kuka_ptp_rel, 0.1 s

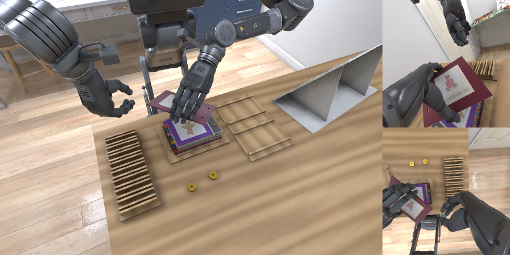R joints 93 47 -92 83 -73 88 -109, 464 -209 202, -59 52 -62, 55 -30 -78, 10, tips 16 34 124, 25 59 125, 7 60 125, -10 41 60, -22 40 54. L joints 66 29 -83 107 31 -44 56, 473 -67 131, 16 -34 -93, -74 58 -34, 96, tips 15 20 118, 20 -117 117, 4 -125 117, -13 -116 116, -28 -109 99. Torso joints 324. Base. Camera 870 -165 556, -59 18 -79, 30 96 0

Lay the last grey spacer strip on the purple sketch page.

R: PTP_REL {A1 1.23, A2 2.66, A3 -0.08, A4 5.22, A5 -4.25, A6 -1.76, A7 -1.11}
R: GRIP(9.8)
R: SET_ring({ring_x 0.0, ring_y -1.2, ring_z 2.1})
R: SET_little({little_x 0.7, little_y -1.9, little_z 2.2})
L: PTP_REL {A1 -0.33, A2 -1.40, A3 -0.06, A4 -0.19, A5 -1.33, A6 -5.52, A7 4.47}
